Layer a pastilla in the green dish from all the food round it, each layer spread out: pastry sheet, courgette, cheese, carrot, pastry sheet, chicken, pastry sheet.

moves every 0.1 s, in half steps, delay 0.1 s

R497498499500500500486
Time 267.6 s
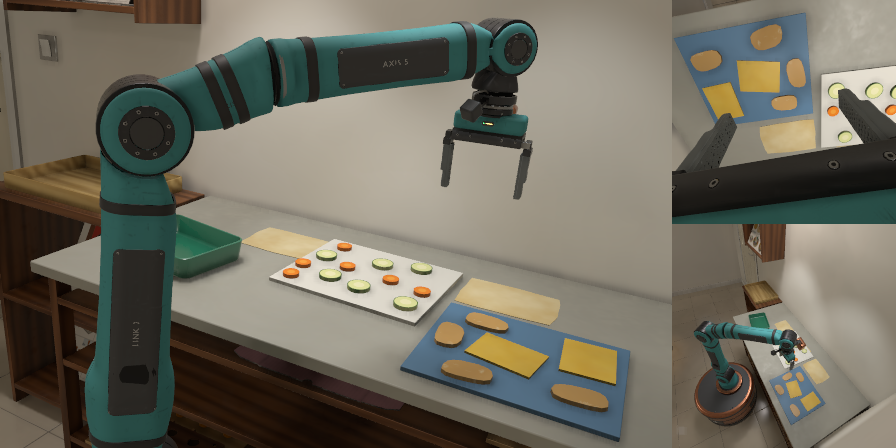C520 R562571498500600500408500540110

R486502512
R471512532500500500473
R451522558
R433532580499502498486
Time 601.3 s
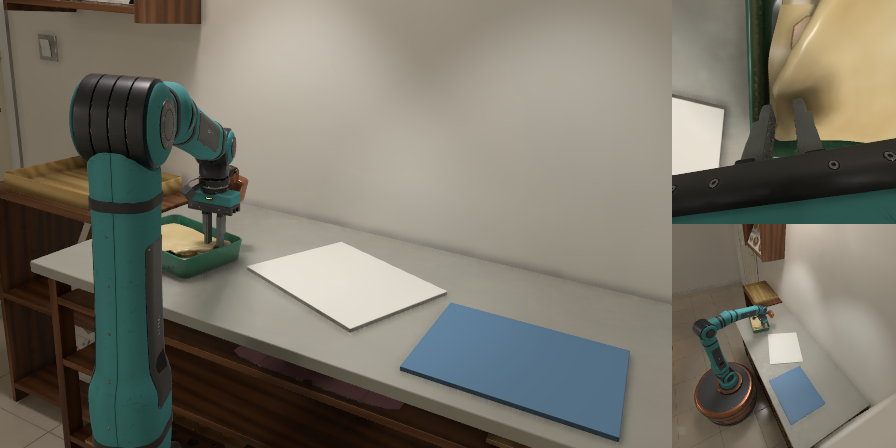C520 R434639589500600500406500533021

R523432475500502500497
R545430455500502500494
R566450431500504500500
R582478417499504498497
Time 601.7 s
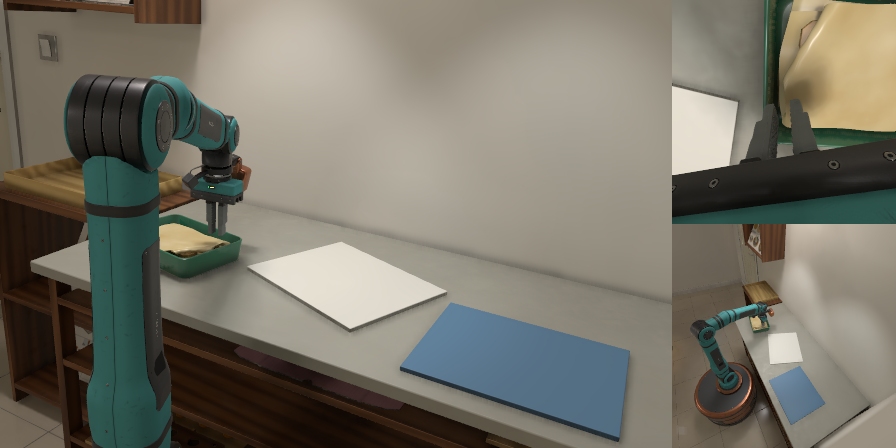C520 R438629584500600500406500534015

R591498408
R593508405499502498500
R595512404500502500500
R595512404500504500496
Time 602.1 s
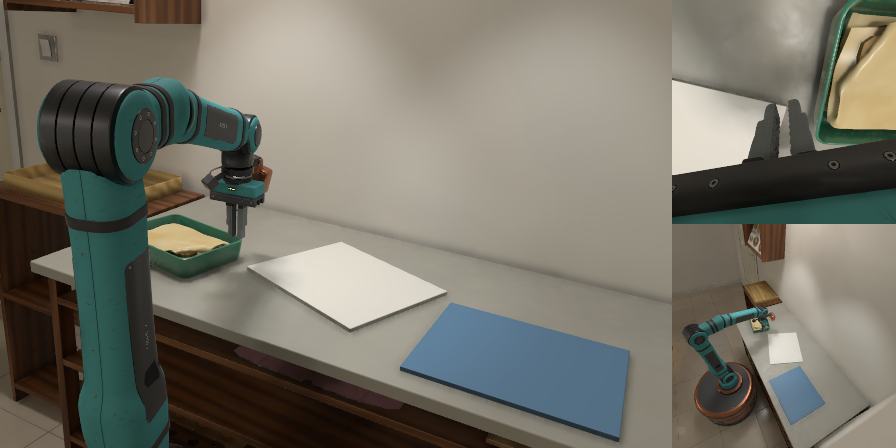C520 R451628571500600500406500535012

R595514404
R593514405499504498500
R593512403
R593512405
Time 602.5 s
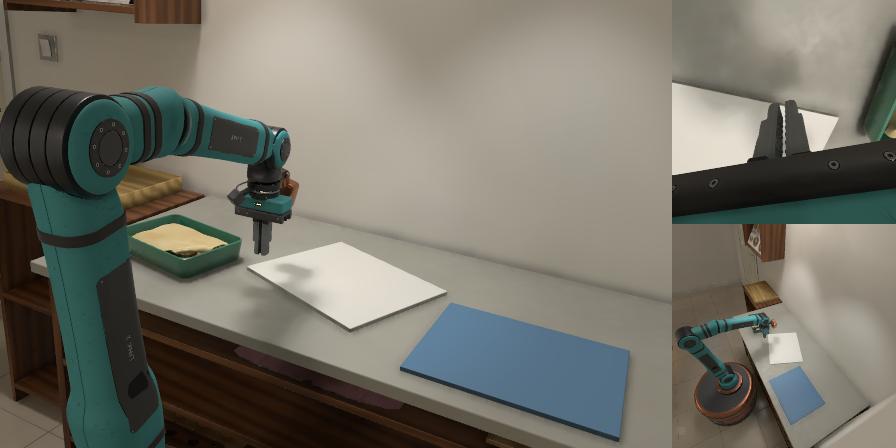C520 R467630555499600500407499537005

R594512402498502496500
R593512405498504496504
R583512414499504498504
R568510431
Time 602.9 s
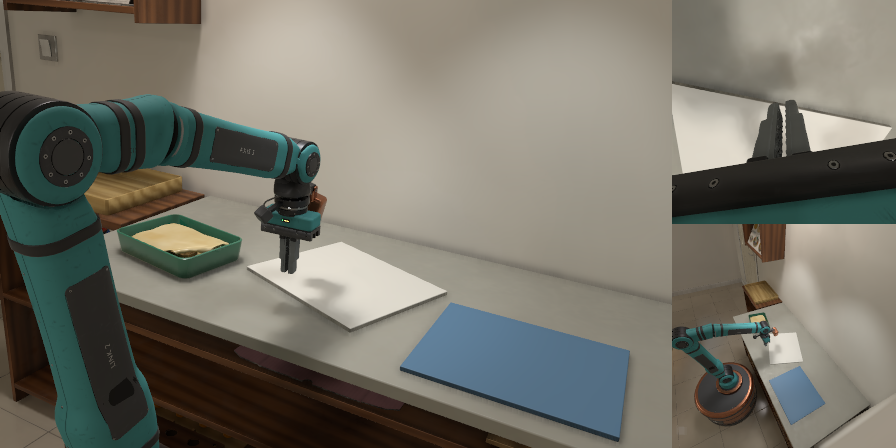C520 R483632539500600500408500539008

R543506456499502498500
hold
hold
R501498497499500498503
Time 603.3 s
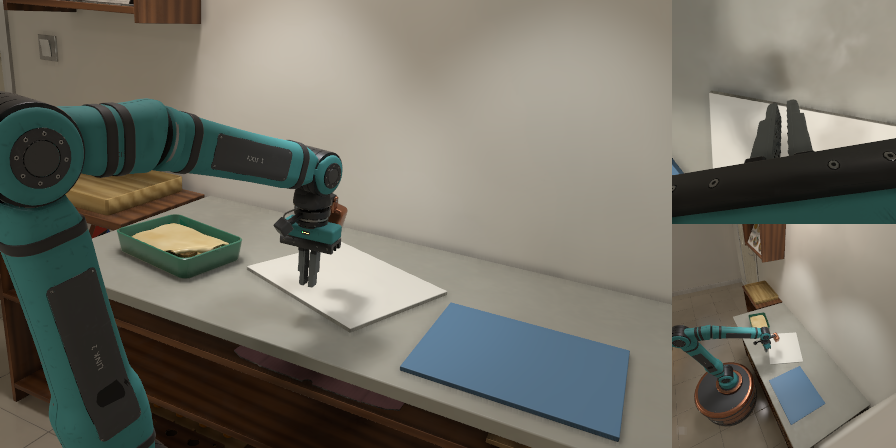C520 R492634530500600500408500540008

R499498498499500498503
R499498498500500500495
hold
hold
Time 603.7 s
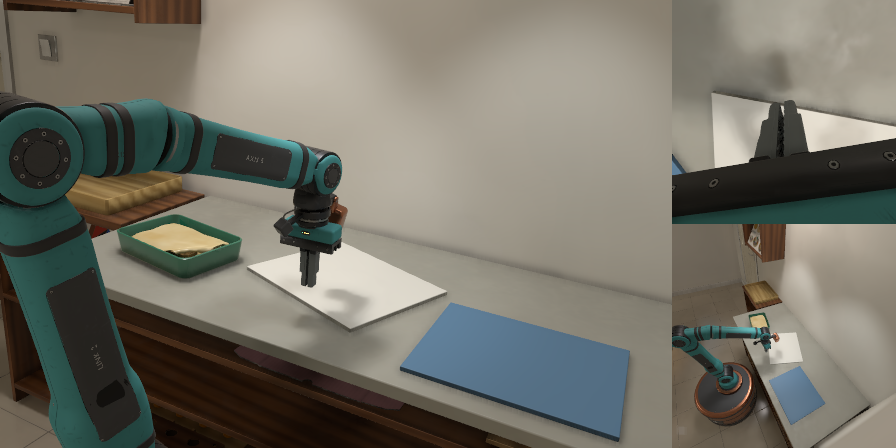C520 R492634530500600500408500540003

hold
R503526501
R504552503
R504572504500498500500
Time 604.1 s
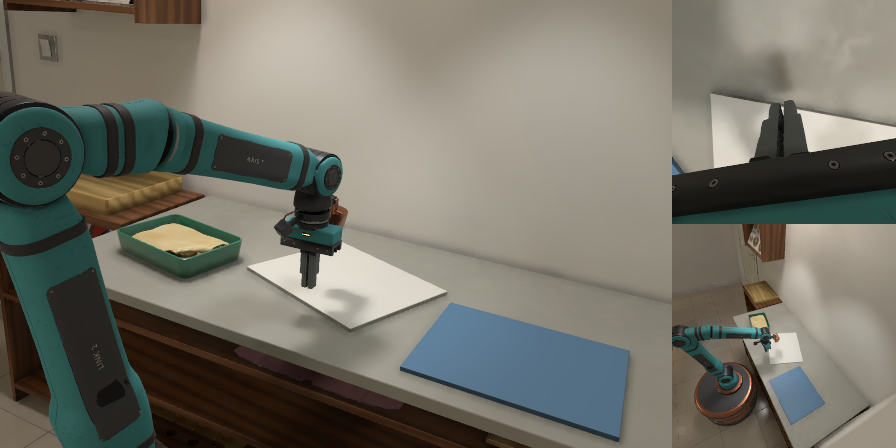C520 R492638530500600500408500540003

R504572503
R502560499
R502544499
R504524500502500499500
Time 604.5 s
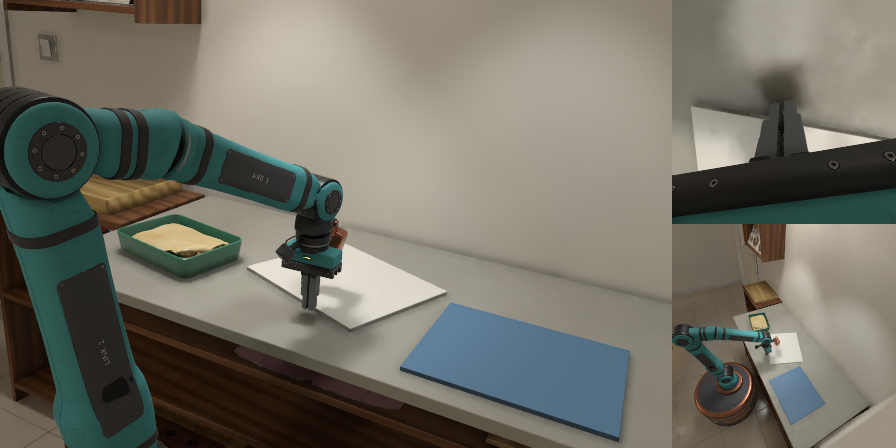C520 R493648530500600500408500539003

R512510505
R523502511
R537498515
R545498518
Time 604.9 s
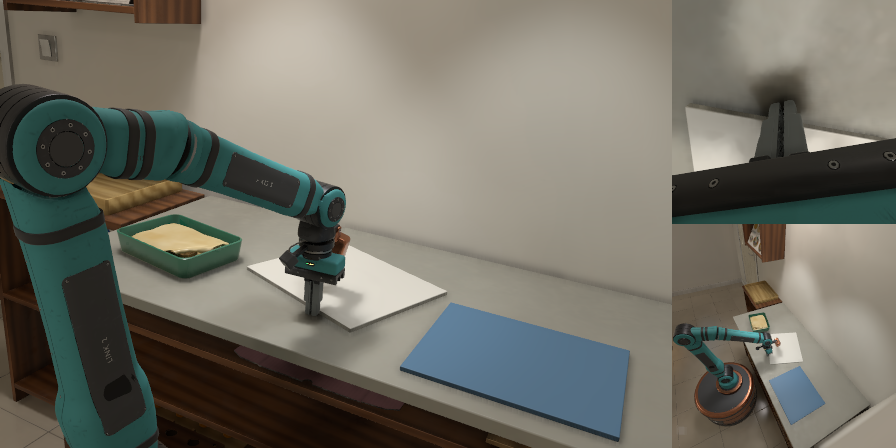C520 R495650531500600500408500539003

R548498516
R549498514
R549496514
R550496515
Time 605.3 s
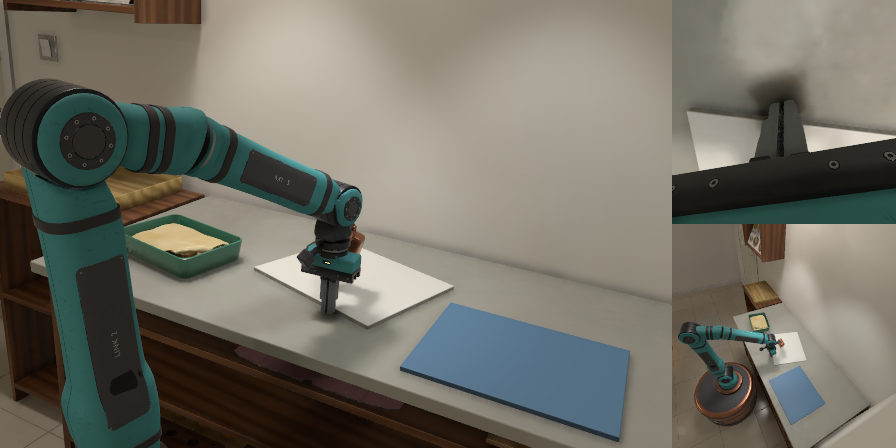C520 R503650534500600500408500539003

R547496514
R538498513
R526498507
R512498501
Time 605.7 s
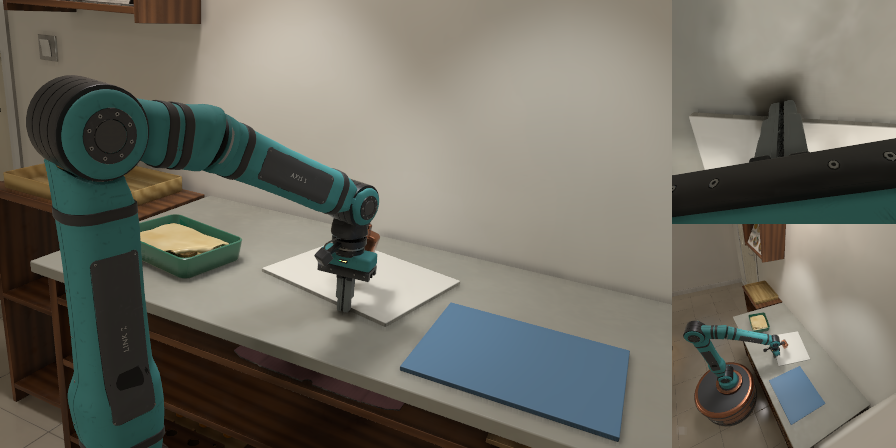C520 R511650537500600500408500540003

R502498495
hold
hold
hold
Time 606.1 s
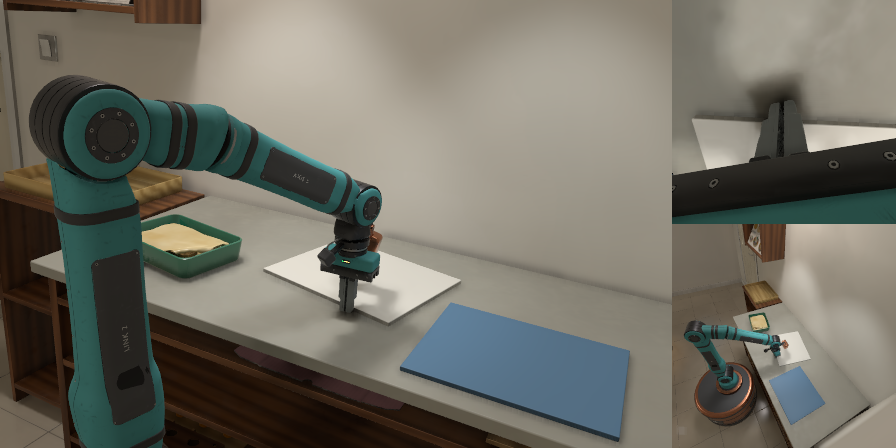C520 R512650536500600500408500539003

hold
hold
hold
R497498499
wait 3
R496476497
R496452496500500500526
R496420491
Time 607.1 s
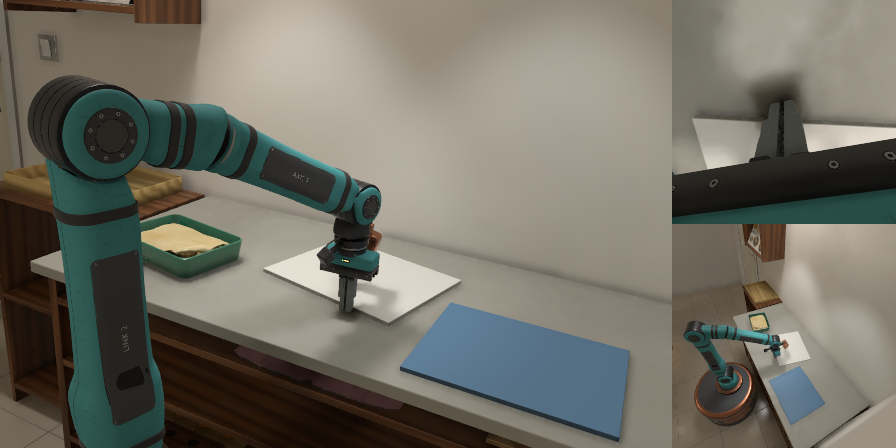C520 R512647536500600500408500539016

R494400487500500500539
R490386480
R487382473500500500530
R484380463
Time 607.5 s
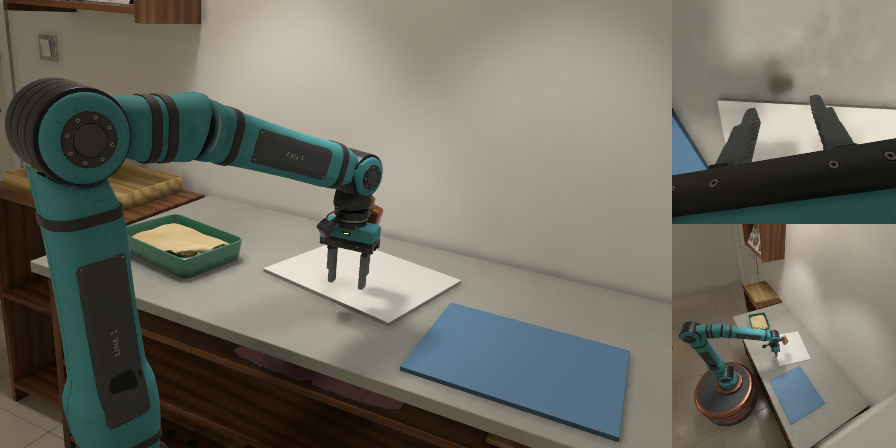C520 R510630534500600500408500539076

R480386456
R480400456
R483418461498500501500
R489448474
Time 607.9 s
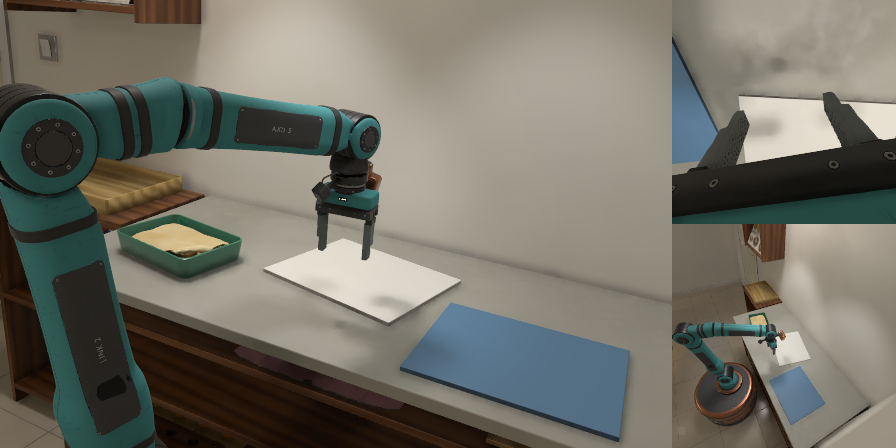C520 R508614527500600501408500539080

hold
R497492495
hold
hold
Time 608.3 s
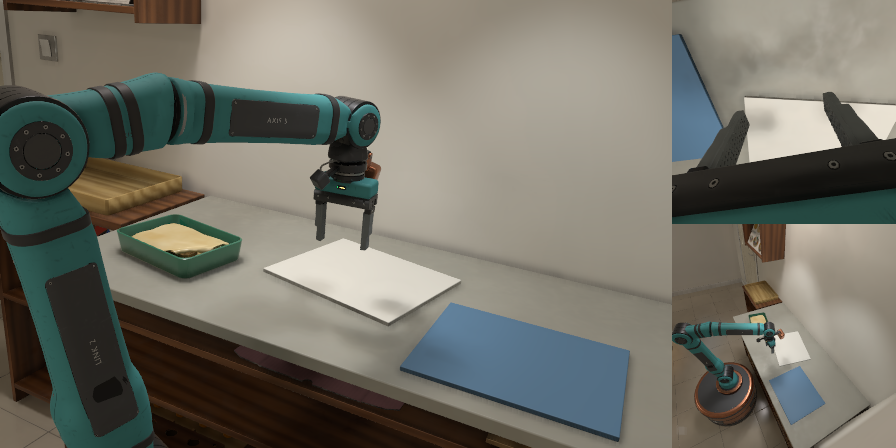C520 R507609525500600500408500539080

hold
hold
hold
hold
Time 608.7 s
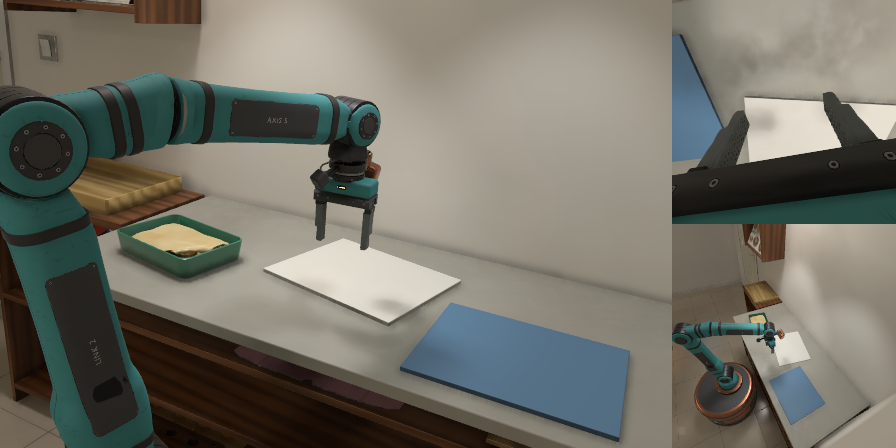C520 R507609525500600500408500539080

hold
hold
hold
hold
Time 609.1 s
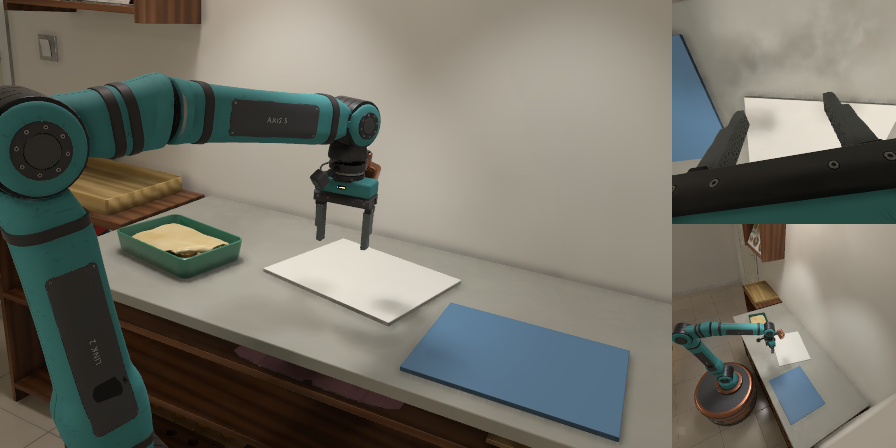C520 R507609525500600500408500539080

done
